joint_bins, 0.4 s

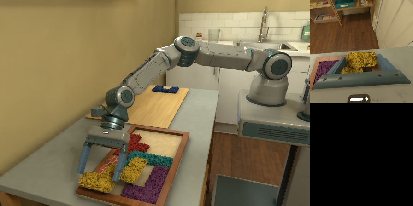R joints -19 77 62 61 -40 30 -34, 530 630 65, -1 71 -70, 100 1 0, 97. Torso joints 495. Base. Camera 222 1031 469, 31 -87 -39, -95 -32 -2

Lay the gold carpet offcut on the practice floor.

135 122 122 150 126 114 135 203 128 128 128 128
